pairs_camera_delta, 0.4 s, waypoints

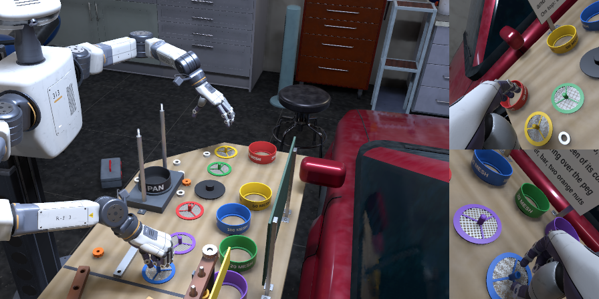R -176 303 1177, -2 85 53, 100 -2 7, 14, tips 15 26 124, 15 68 126, 6 44 74, -10 40 66, -21 39 60. L -49 -106 1621, -3 85 53, -90 -25 35, 96, tips 15 23 117, 21 -117 118, 4 -117 118, -13 -118 115, -28 -114 95. Base. Camera 917, 3 -85 -53

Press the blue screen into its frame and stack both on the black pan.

R: position x=-2 y=+13 z=+8 rotation rx=+0.2 ry=+0.0 rz=+0.0 grip=-9 thumb thumb_x=+0 thumb_y=+5 thumb_z=+0 index index_x=+0 index_y=-7 index_z=+0 middle middle_x=+0 middle_y=+0 middle_z=+0 ring ring_x=+0 ring_y=+0 ring_z=-1 little little_x=+0 little_y=+0 little_z=+0 | L: position x=+0 y=+0 z=+0 rotation rx=+0.0 ry=-0.1 rz=+0.1 thumb thumb_x=+0 thumb_y=+1 thumb_z=+0 middle middle_x=+0 middle_y=-1 middle_z=+0 ring ring_x=+0 ring_y=+1 ring_z=+0 little little_x=+1 little_y=+1 little_z=+0 | base forward=+0 left=+0 turn_left=+0.0
